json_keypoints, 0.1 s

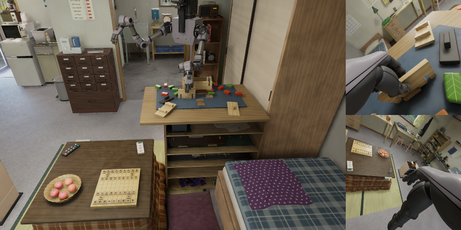R 593 -425 391, 0 0 -100, 100 0 0, 96, tips 15 -12 123, 26 105 124, 5 106 125, -16 106 122, -40 102 103. L 623 393 80, 0 0 -100, -84 -54 0, 11, tips 15 -34 125, 22 -61 125, 5 -59 125, -11 -40 66, -27 -37 59. Base. Camera 2129 1309 914, -69 -49 -52, -57 82 -1
{"right": {"points": [592.6, -424.6, 511.2, 534.6, -424.6, 391.2, 650.6, -424.6, 391.2], "thumb": [15.0, -12.1, 123.1], "index": [25.9, 105.4, 124.4], "middle": [5.0, 106.3, 125.3], "ring": [-16.1, 106.2, 121.7], "little": [-39.7, 102.0, 103.2]}, "left": {"points": [622.7, 392.8, 200.3, 609.9, 384.7, 80.3, 635.7, 401.2, 80.4], "thumb": [15.1, -34.3, 124.7], "index": [21.7, -60.7, 125.3], "middle": [5.0, -59.2, 125.5], "ring": [-11.3, -40.0, 66.0], "little": [-27.0, -37.5, 59.4]}, "base": [0.0, 0.0, 0.000]}

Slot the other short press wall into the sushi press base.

{"left": {"points": [622.5, 392.8, 200.4, 614.3, 387.5, 80.4, 631.1, 398.3, 80.4], "thumb": [15.1, -34.3, 123.7], "index": [21.7, -55.7, 125.3], "middle": [5.0, -58.2, 125.5], "ring": [-11.4, -40.1, 65.6], "little": [-26.9, -37.6, 58.9]}, "base": [0.1, 0.2, 0.000]}
